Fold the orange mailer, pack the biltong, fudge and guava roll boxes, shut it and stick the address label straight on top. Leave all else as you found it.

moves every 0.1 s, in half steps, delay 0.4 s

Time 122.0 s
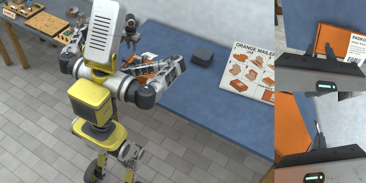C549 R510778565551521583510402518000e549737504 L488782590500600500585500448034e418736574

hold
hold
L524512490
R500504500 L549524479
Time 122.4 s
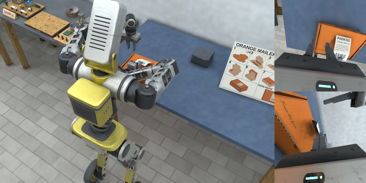C549 R504787563551520584510402518000e541746507 L488782590500600500585500448034e418736574

R500514500 L558528475
R500524500 L556526474500500500500
R498524498 L556526474
R497522495 L558526475
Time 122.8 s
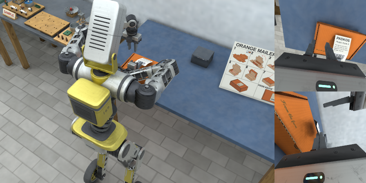C549 R504787563551521584510402518000e541746507 L492783589500600500585500448034e420736574

R495522493 L558528475
R497520495 L553528478
R499518496 L533530488
R498516498 L511534496
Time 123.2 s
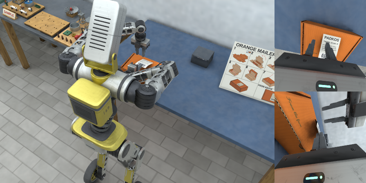C549 R504791563551521584510402518000e540748507 L504789583500600500585500448034e432739571

L500534502
R498502500500500500511 L502528502
R500498500 L502516500
R499494496 L500506500
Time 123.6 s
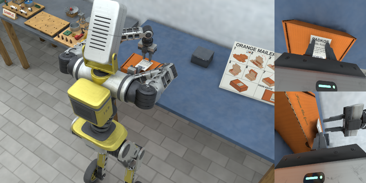C549 R503796562551521584510402518000e539751506 L513796579500600500585500448034e442742567

R489494482
R480494466e489502506
R478496465
R475502471500498502500e498544481
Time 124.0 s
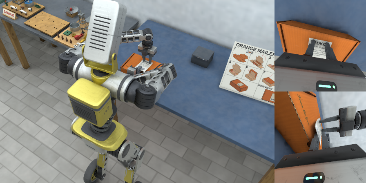C549 R503796562551520584510402518011e538752506 L514800580500600500585500448034e443744566

R477504473500500502500e515608434
R489502471e512606427
R497512475500502498489e499568451
R496538489e492552460
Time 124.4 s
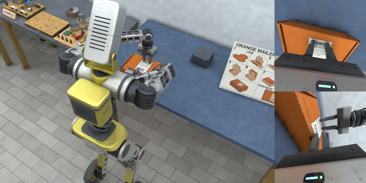C549 R499795555550521584510402518011e537752507 L514800580500600500585500448034e443745566

R500554500e490548459 L497506495
R507540507e496532471 L489506482
R506520509e499516484 L480508468
L473508460
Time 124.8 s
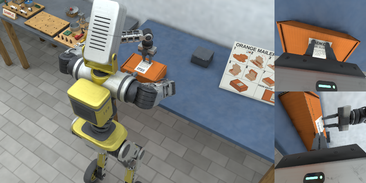C549 R496797550551521583511402518000e538771495 L514800580500600500585500448034e443745566

R503504505500500500500 L470508455
L470508454e472508509
L470508454e472504509
L471510452
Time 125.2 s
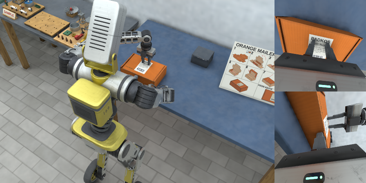C549 R496804551551521583511402518000e537778489 L511800575501600501585500448034e440745567

L469510451
L469510451
L473510460
L484508477
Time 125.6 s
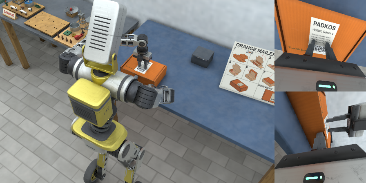C549 R496805551551521584511402518000e537779488 L505800566501600502585500448034e433747569

L494508491
L497508495
hold
R502492492500500500540 L498494500
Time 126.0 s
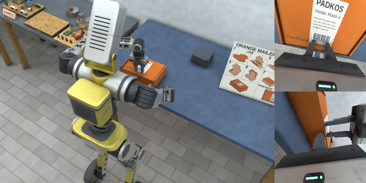C549 R496805551551521583511402518000e537779488 L500801558501600502585500448034e429749570

R503474464500500500540e513514474 L501458506
R513456443500500500540e524524448 L493426517498500500536
R540448442500500500530e542520431 L466426528
R562446453e556514419 L440442537
R572446457e556510409 L429452541
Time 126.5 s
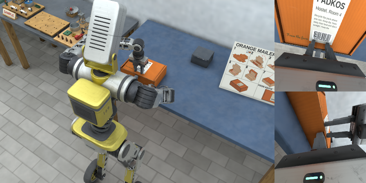C549 R497804550551521583511402518012e537779488 L499800557500600501585500448034e428749570

R560452463e544504419 L427454541
R532472480e521500455 L425456540
L425458540
R500500500 L425460540e429458498
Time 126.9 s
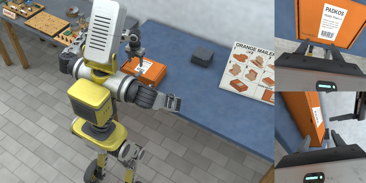C549 R504794539551521584511402518070e546783474 L493786563501600500585499448070e422742573

L438466535e438456496
L466480518e470480496
hold
hold
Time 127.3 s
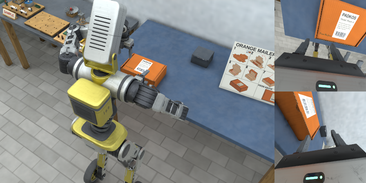C549 R513787534551521584511402518070e552783464 L476776572501600500585499448070e406737574

hold
B498500500
B486500500
B470500500
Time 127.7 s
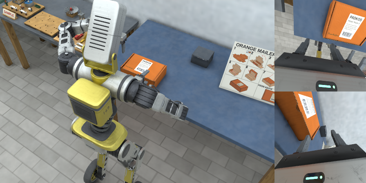C549 R512787534551521584511402518070e552783464 L468771576501600500585499448070e397732573

B458500500
B455500500
B461500500
B475500500
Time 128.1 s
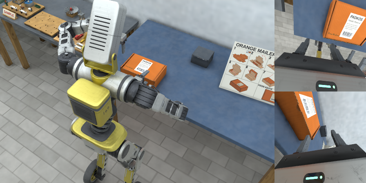C549 R512787533551521583511402518070e551783462 L467772575500600499585500448070e396732572

hold
hold
hold
hold
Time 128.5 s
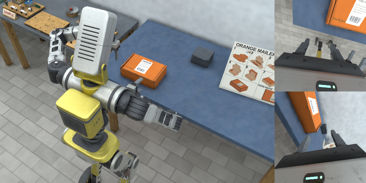C549 R502787517551521584511402518070e541783446 L458771558500600500585500448070e387732556

hold
hold
hold
hold
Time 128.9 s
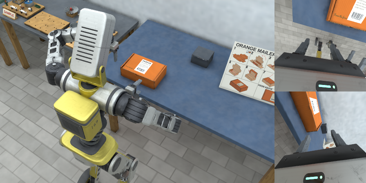C549 R501787515551521584511402518070e540783444 L457772557500600500585500448070e386732554

hold
hold
hold
hold
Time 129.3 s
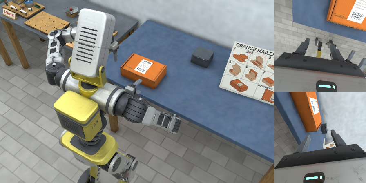C549 R501787515551521584511402518070e540783445 L457772557500600500585500448070e386732554

hold
hold
hold
hold
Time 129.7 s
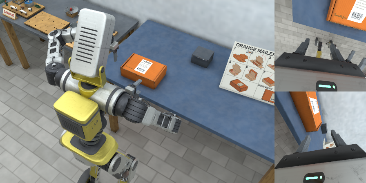C549 R501787515551521584511402518070e540783444 L457772557500600500585500448070e386732554

done
